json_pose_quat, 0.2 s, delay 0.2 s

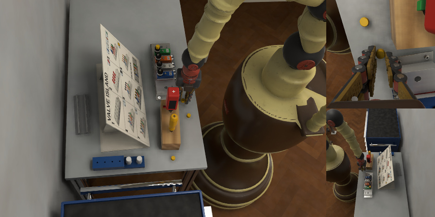R 374 -56 49, 0 0 -100, 99 -13 0, 16. Base. Camera 616 617 1280, -11 -45 -89, -99 10 7
{"arm": {"position": [0.374, -0.056, 0.049], "rotation": [0.001, 0.752, 0.659, 0.001], "gripper": 0.016}, "base": [0.000, 0.000, 0.000]}

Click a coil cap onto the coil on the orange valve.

{"arm": {"position": [0.403, -0.118, 0.111], "rotation": [0.002, 0.738, 0.675, -0.002], "gripper": 0.006}}
